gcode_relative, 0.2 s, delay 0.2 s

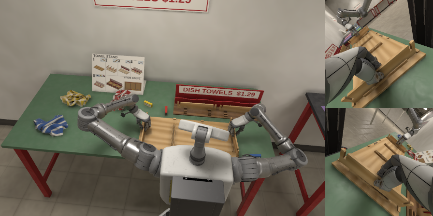R 517 -282 78, -2 3 -100, -17 98 3, 2, tips 17 41 134, 22 60 136, 6 59 135, -11 58 131. L 513 319 61, -6 -6 -100, 18 98 -7, 2, tips 17 -41 133, 24 -60 136, 6 -58 135, -12 -55 131. Base. Camera -608 98 1363, 71 6 -70, 10 -99 1

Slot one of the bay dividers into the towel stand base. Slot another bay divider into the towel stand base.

T1 G91 G1 X0.0 Y-0.5 Z-3.2 A0.6 B0.1 C-1.6 S0.0
T1 M100 (index) 0.5 -1.0 -1.1
T2 G91 G1 X0.0 Y0.0 Z0.0 A0.0 B0.0 C0.0 S0.0
